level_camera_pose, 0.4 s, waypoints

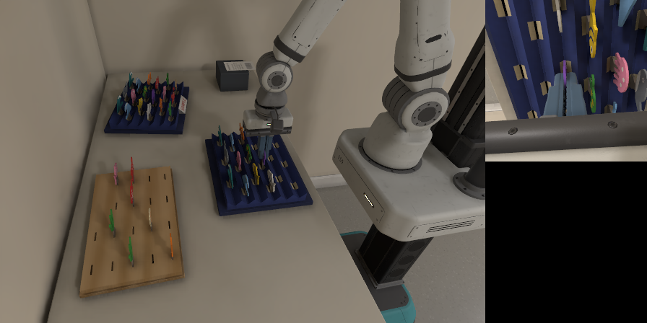R 83 513 630, 0 100 0, -98 0 -20, 2. Base. Camera 590, 4 65 76, 100 -6 0
R521628407500600500402500480002 B500500500

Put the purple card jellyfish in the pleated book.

R521631407501600501402501480000
